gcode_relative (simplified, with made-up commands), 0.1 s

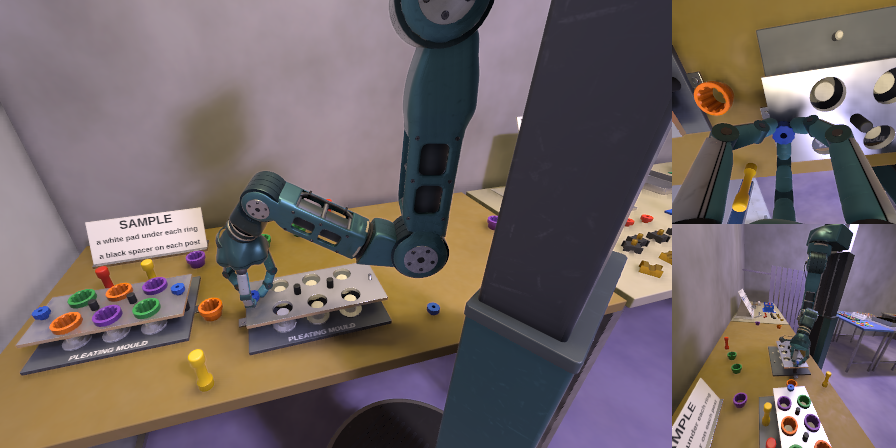R 325 188 72, 0 0 -100, -92 -38 0, 18, tips 0 -17 151, 15 9 152, -15 9 152. Base. Camera -162 397 511, 64 -59 -49, -69 -72 -3

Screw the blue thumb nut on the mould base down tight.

G91 G1 X0.0 Y0.0 Z0.0 A0.0 B0.1 C-4.0 S25.8
